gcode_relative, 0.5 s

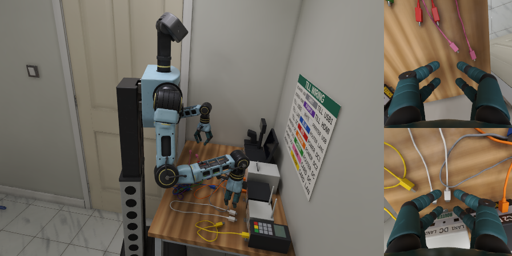R 368 -284 66, -1 0 -100, 49 87 0, 21, tips 19 -19 130, 19 18 130, -19 18 130, -19 -18 130. L 299 226 103, 0 0 -100, -84 54 0, 30, tips 18 23 131, 19 -23 131, -19 -23 131, -19 23 131. Base. Camera 71 -1097 798, 10 90 -41, 99 -9 6

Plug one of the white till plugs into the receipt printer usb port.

T1 G91 G1 X-0.6 Y0.9 Z-39.9 A-0.2 B0.0 C0.5 S27.0
T1 M100 (thumb) 0.0 -0.8 1.3
T1 M100 (index) 0.0 2.3 1.4
T1 M100 (middle) 0.0 1.3 1.4
T1 M100 (ring) 0.0 -2.3 1.4
